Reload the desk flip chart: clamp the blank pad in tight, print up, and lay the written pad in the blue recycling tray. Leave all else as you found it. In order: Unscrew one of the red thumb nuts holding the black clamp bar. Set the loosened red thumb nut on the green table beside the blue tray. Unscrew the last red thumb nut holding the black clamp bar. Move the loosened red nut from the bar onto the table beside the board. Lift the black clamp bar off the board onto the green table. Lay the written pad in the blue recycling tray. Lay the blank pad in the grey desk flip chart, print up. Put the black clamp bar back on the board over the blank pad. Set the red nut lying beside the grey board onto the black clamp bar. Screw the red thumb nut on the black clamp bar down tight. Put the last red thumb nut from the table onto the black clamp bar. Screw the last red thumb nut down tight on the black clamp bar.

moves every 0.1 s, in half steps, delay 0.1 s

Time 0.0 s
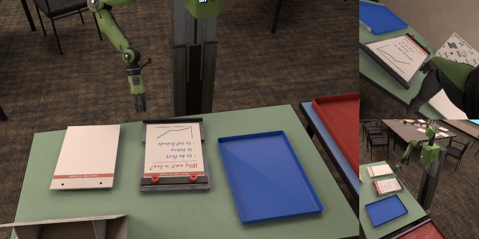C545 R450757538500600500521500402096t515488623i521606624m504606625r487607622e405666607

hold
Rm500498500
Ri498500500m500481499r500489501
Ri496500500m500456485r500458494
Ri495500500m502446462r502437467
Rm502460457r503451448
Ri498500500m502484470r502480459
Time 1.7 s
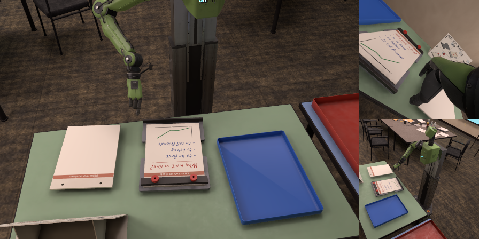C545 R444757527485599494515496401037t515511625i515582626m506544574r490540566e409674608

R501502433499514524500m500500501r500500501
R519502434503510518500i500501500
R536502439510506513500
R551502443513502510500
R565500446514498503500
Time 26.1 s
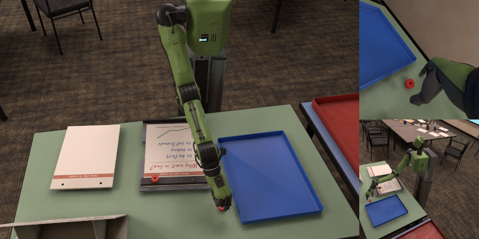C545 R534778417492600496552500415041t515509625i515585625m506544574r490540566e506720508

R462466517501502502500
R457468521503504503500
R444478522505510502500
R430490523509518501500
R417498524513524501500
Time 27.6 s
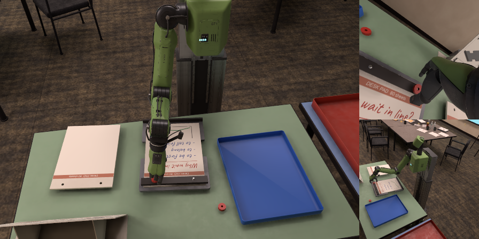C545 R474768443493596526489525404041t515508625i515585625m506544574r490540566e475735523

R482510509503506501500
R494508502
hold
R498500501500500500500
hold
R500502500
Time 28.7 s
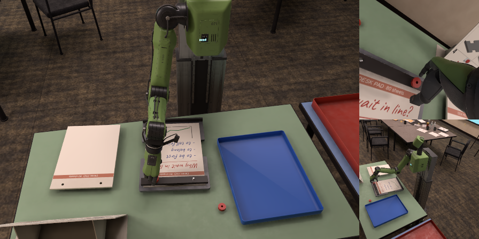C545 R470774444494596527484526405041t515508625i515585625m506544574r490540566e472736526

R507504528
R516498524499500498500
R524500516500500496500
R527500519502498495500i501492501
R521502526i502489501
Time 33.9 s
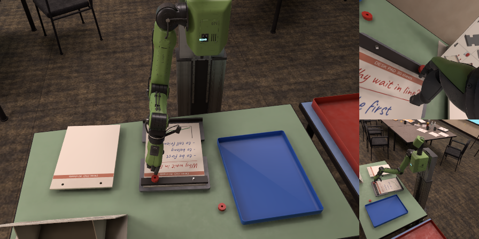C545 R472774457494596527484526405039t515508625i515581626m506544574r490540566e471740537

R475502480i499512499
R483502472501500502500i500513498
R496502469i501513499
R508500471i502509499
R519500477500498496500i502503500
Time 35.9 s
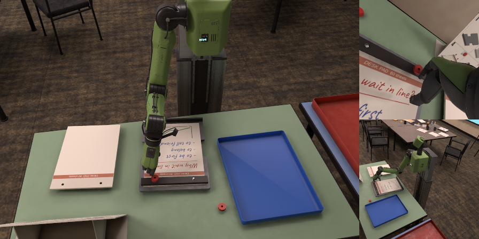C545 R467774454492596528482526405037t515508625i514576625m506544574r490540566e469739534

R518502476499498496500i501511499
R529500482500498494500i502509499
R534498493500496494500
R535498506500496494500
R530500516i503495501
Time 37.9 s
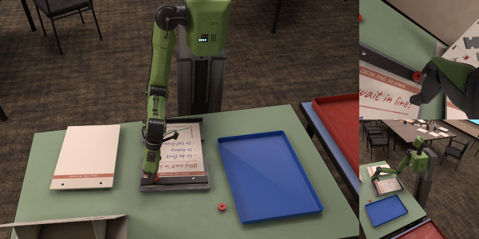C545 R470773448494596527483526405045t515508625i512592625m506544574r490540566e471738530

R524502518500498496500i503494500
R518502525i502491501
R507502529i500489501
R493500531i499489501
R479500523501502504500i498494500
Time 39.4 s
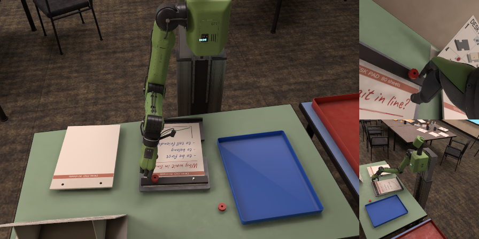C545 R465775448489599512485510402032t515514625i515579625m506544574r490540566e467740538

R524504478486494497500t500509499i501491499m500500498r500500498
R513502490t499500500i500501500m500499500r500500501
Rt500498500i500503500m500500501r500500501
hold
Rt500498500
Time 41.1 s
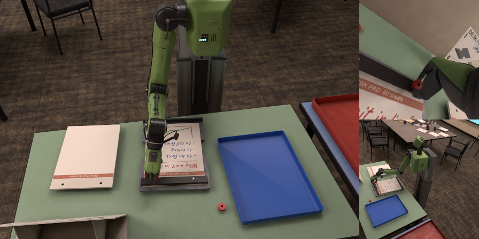C545 R470776442491600501489500401017t515524625i515568626m506544575r490540566e470741538

Rt501516496i501489497m500500497r500500497
Rt502520495i502485496
Rt501518496i502485496m500500497r500500497
Rm500500497r500500497
Ri502484495m500500497
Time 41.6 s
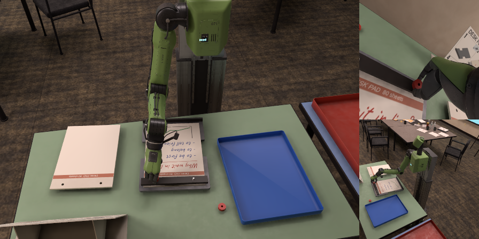C545 R470776442491600501489500401013t515527624i515567625m507544571r490540563e470741538

Rm500500497r500500497
hold
Rm500500497r500501497
R500496500
R499490498m500500497r500501498
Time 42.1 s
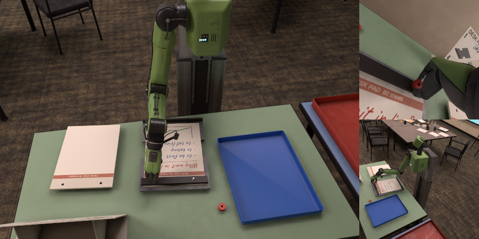C545 R470776442491600501489500401014t515527624i515566625m507544567r490541559e470741538

R497478497500502500500
R488472496500506500500m500501498r500501499
R465478492500516500500
R440488489502524499500
R419498487502528499500
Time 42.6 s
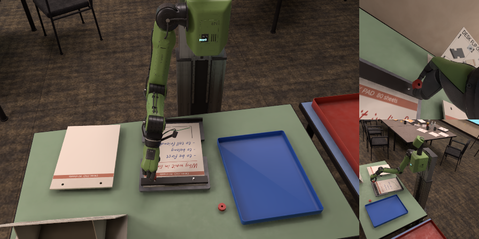C545 R467770441492600502484500401014t515527624i515566625m507545563r490542556e468739536

R411506486500530500500
R418520487498526501500
R429538489498518501500
R448556493498510501500
R464564497
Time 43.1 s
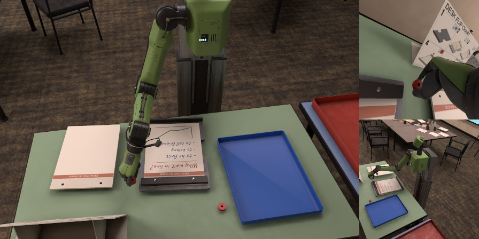C545 R446775438492600504461500408014t515527624i515566625m507545563r490542556e457735532

R481554501
R492538501500498500500
R499522503
R500510500500498500500
hold
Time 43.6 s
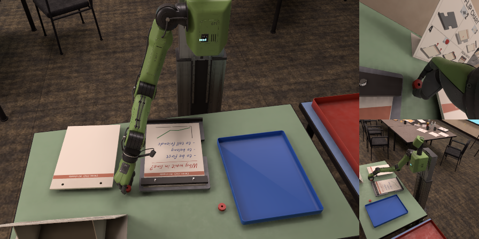C545 R441787438492600504460500408014t515527624i515566625m507545563r490542556e457735532

R500500500
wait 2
Rt500511497i502489497
Rt500503499i501497499
Rt500499500i500501500
Rt500498500i500502500
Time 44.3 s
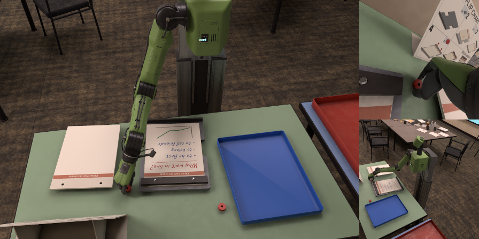C545 R441788438492600504460500408015t515526624i515567625m507545563r490542556e457735532

Rt500497500i500503500
Rt500495500i500504500m500500501
Rt500491500i500509500m500499505r500499504
Ri500507500m500500506r500499505
Rm500500506r500499505
Rm500500505r500499505
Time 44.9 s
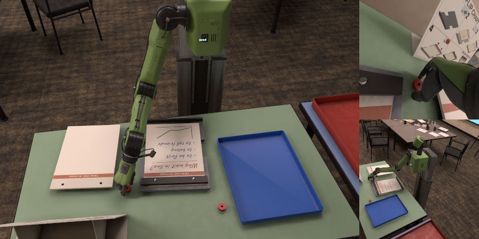C545 R441788438492600504460500408029t515517624i515577625m507544568r490541560e457735532

Rm499499504r500499504
Rm499499503r500499503
hold
Rm500500501r500500501
hold
R500498500
R500490500
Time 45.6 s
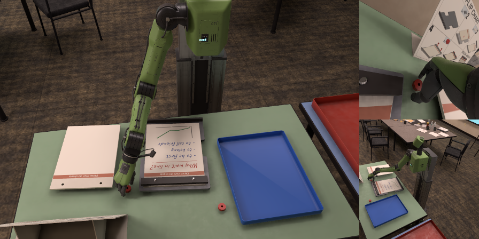C545 R441788438492600504460500408031t515515624i515578625m506544574r490540566e457735532

R504476500
R513458501500500500500
R524442501500498500500
R540438504501490502500
R554446507502480506500
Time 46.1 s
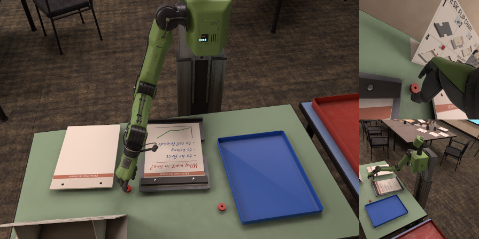C545 R446776438491600503463500407031t515515624i515578625m506544574r490540566e457735533

R561462508504468509500
R562474505503458514500
R560482504505454517500
R553486505502458516500
R540490504501468513500
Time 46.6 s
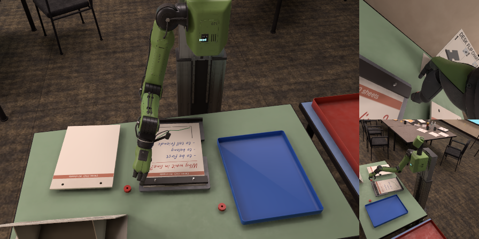C545 R461768439477597500499500400031t515515624i515578625m506544574r490540566e465738534

R527492502501480508500
R513496501500490504500
hold
hold
hold
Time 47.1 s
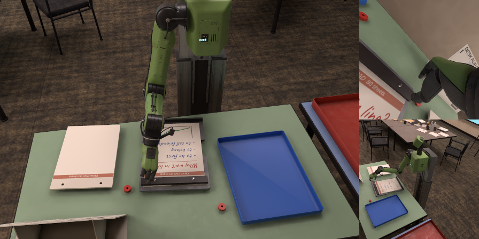C545 R464767440473596498509500400031t515515624i515578625m506544574r490540566e467739535

Rt500499500i500502501m500500501
Rt500493501i501510502m500501514r500499506
Rt500483501i503519501m498517537r499503528
Rt500477499i505520499m498540546r497531551
Rt500481497i505517497m499554532r497559547
Rt500489498i503509498m500539514r499556524
Rm500524501
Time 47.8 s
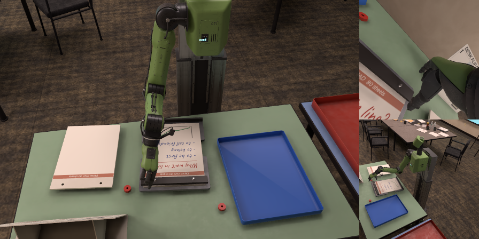C545 R464767440473596498508500400084t515492624i520602625m504581624r487569619e467739535

Rm500512500r500516498
Rt500501500i500497501m500502499r500506499
R506500500501500497500t500509501i500488501m500488500r500492499
R515502500500500496500t500516501i500485501m500488500r500490499
R527506502500500494500t500515501i500489500m500488500r500490499
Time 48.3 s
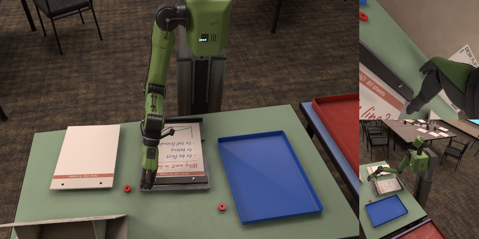C545 R465767440474596498508500400094t515491624i521600626m504600625r488602622e468739535

R541508505501500491500t500513500i500489500m500488500r500488500
R552508505502500488500t500503500i500499500m500499500r500492500
R553508505501500487500t500511500i500494500m500498500r500492500
R554508507501500487500t500504500i500497500m500495500r500497500
R554506507501500487500t500504500m500495500r500497500
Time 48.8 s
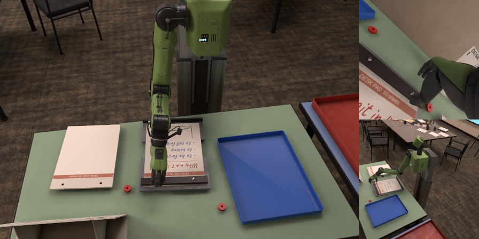C545 R476769441483599499508500400064t515509624i521586626m504588625r488585621e475740535

R552506507501500487500m500499500
R550508508501500487500t500513498i500493499m500498499
R541516505501500491500t499500500i500500499m500499500
R525528503500500494500t500497500i501500500m500498500
R513536499i500502500
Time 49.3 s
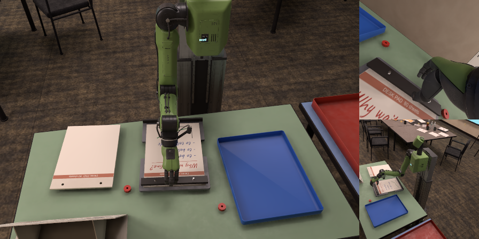C545 R490773443495600500508500400049t515517624i521581625m504582625r488582621e483742538

R504538500
R503530501
R501520502
R500510500500500500500
hold
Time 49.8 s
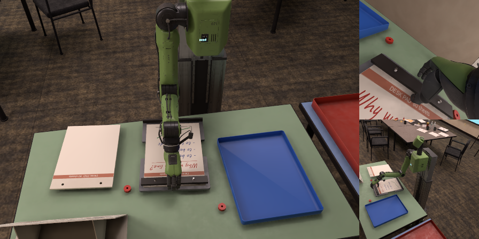C545 R491780443496600499508500400054t515513624i521581625m504581625r488582621e484742539

hold
R500500500t500506500i500495500m500495500r500495500
hold
Ri500495500m500495500r500495500
Rt500504500i500496500m500495500r500495500
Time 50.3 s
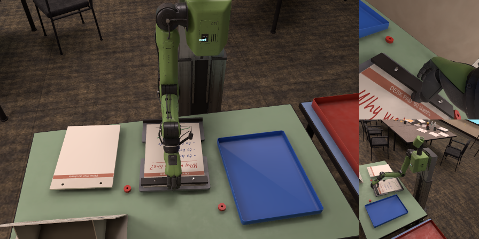C545 R491781443496600500508500400044t515517624i521577625m504577625r488578621e484742539

Rt500503500i500496500m500495500r500495500
Rt500503500i500496500m500495500r500495500
Rt500504500i500496500m500495500r500495500
Rt500504500i500496500m500495500r500495500
Rt500504500i500496500m500495500r500495500
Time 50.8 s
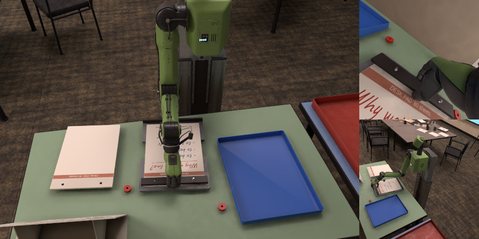C545 R491781443496600500508500400034t515521624i521571625m504569625r488570622e484742539

Rt500505500i500496500m500495500r500495500
Rt500499500i500496500m500499500r500495500
Rt500499500i500496501r500495500
Rt500509499i500498500m500497499r500499500
Rt502521495i500493498m500494498r500498499
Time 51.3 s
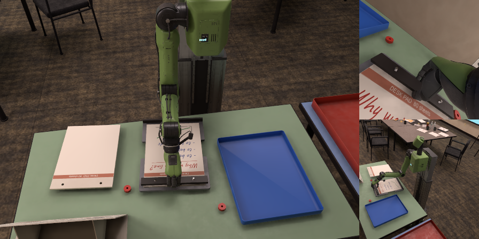C545 R491781443496600500508500400030t515521625i521566626m504566626r488564622e484742539

Rt503531490i500488495m500492497r500497499
Rt503530490i500486495m500491497
Rt502530490i499485495m500490496r500496499
Ri499485495
hold
Rr501495499
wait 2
R500494500
R500486500
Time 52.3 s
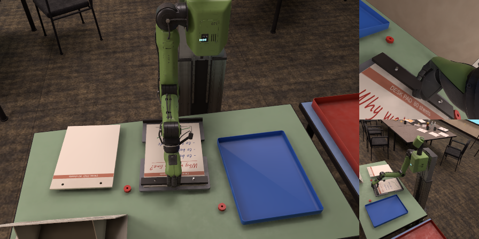C545 R491781443495600500509500400026t515524624i520566625m503565625r488564622e484742539

R500478500
R499470498
R500464494
R500462483
R501474463
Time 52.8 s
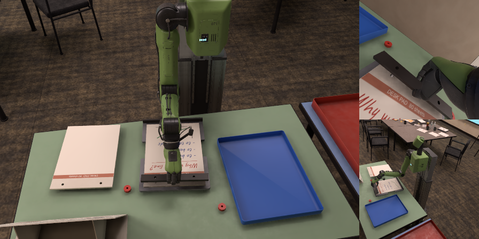C545 R491773441496600499508500400026t516524624i520566625m503565625r488563622e484741536

R503488443
R504496429
R506498427
R507502431500498500500
R506508439
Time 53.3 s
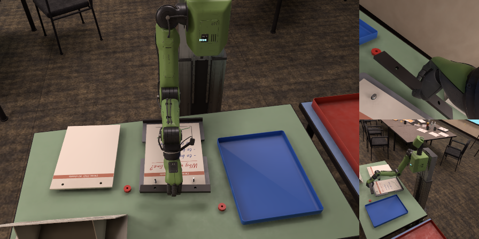C545 R492771425496600500509500400026t516524624i520566625m503565625r488563622e485735523

R505524453
R504542466t500529490m501490497r500495498
R501554480
R500556489
R500550496
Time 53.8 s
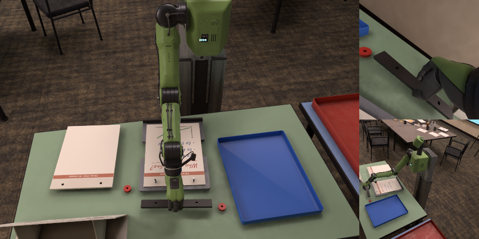C545 R493782415496600500509501400026t516524624i520566625m504565626r487563622e486728512

R500540500
R499524503
R501512502t499529490r500497499
hold
hold
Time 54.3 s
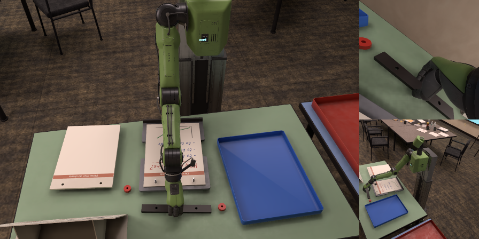C545 R493789414496600499509500400026t516524624i520566625m504564626r487562621e486726510

R501504502t499521494i500489497m500493497r501499500
Rt500506499i500497499m500498499r500499500
Rt500499500i500501500m500501500r500501500
Rt500498500i500502500m500502500r500502500
Rt500497500i500503500m500503500r500504500
Rt500496500i500504500m500505500r500505500
Rt499488500i500514500m500514500r500515500
Rt499487500i501516500r500514501
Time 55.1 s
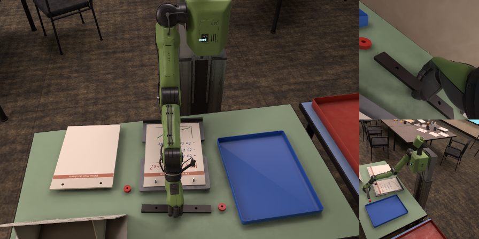C545 R493789415496600500509500400033t516521624i520569625m504569626r487567621e486726510

Rt499489499i501515499
Rt499498499i501510499
Rt500503500i500504500m501502500
Ri500495501
Rt500503501i500492501m501503500
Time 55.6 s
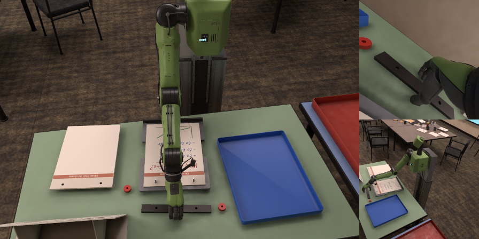C545 R493789415496600499509500400059t515510624i521588624m504580625r487580622e486726510

Rt501511499m500498499
Rt501522497i500490500m500493499
R500500500t502530493i499485498m500490498
R500492500t499491501i500499500m500502501
R500478500t499480502
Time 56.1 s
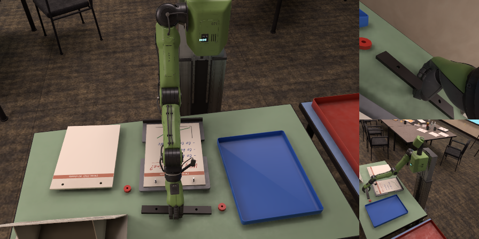C545 R493789415496600500509500400029t516531622i521576625m504575624r487580622e486726510

R501468497t499477502i500506500m499506501
R500482500t500492500i500502500
Rt500500501m500501500
R500500500t500503500
Rm500499500
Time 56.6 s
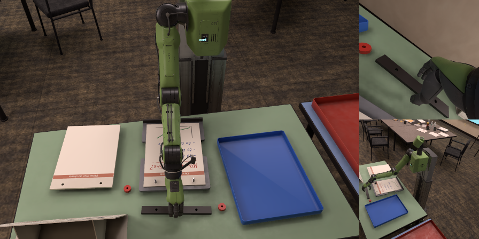C545 R493784415496600500509500400055t515511624i521581625m504581625r487580622e486727511

hold
R500488500
R501474497
R502454499501502497500
R503438503502508495500t500503500i500497500m500497500r500497500
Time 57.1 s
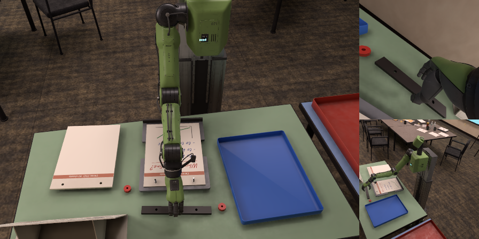C545 R493780414496600500509500400052t515513624i521580625m504580625r487580622e486727511

R506446509507518486500t500505500i500495500m500495500r500495500
R510466513513530480500t500505500i500495500m500495500r500495500
R514482514518540474500t500504500i500495500m500495500r500495500
R517490515519548471500t500504500i500496500
R514492514519552471500t500504500
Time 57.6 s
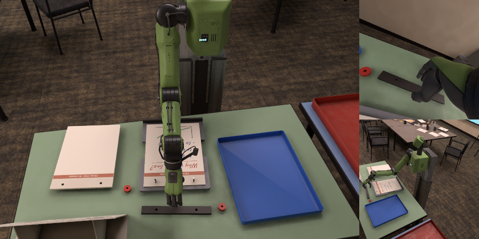C545 R497770418515598509484511402040t515518624i521574625m504574625r487574622e486727511

R514490514519552473500t500505500i500497500m500498500
R514486514519552473500t500501500i500499500m500499500
R511486513518554476500
R507488512519554477500i500501500
R507490512520556479500
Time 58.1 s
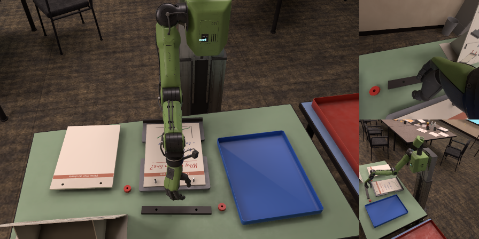C545 R501767421544589510445536425035t515522624i521571625m504572625r487573622e487725509

R505490513521556481500
R503492512521556483500
R503494512520556486500
R501496513521558487500
R497498514520558490500
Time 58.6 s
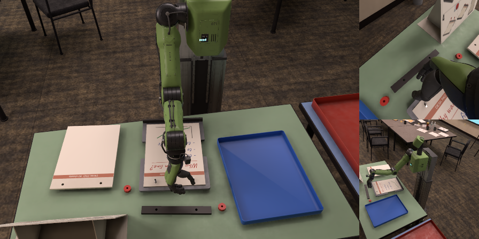C545 R503764425561579495423559476035t515521624i521572625m504572625r487573622e488723507

R495500515520558492500
R495502515519556495500
R495504515517554495500
R496504512514542499500
R497502510511528500500
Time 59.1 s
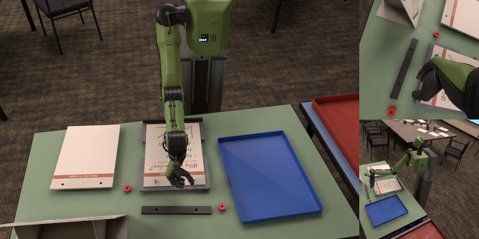C545 R502765428558578478426562525035t515521624i521572625m504572625r487573622e489722506

R498500505504514500500
hold
R500500500500500500500
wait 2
B500500503
B500500511
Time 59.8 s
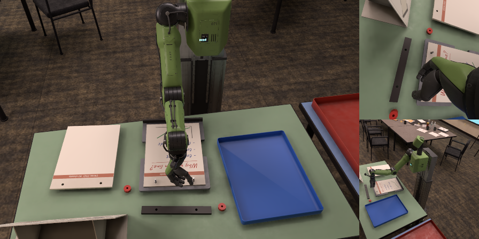C545 R501765429557579476428562531035t515521624i521572625m504572625r487573622e489722506

B500500521
R502500499 B500500530
B500500538
R502500499 B500500546
B500500553
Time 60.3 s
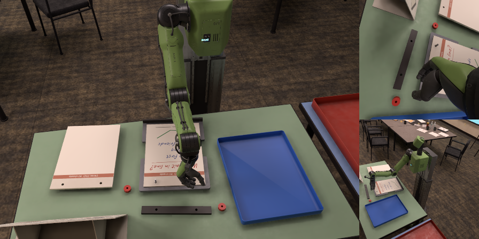C545 R515765427559578481425562524035t515521624i521572625m504572625r487573622e496722503

B500500560
B500500566
R502500499 B499500571
B499500574
B500500578
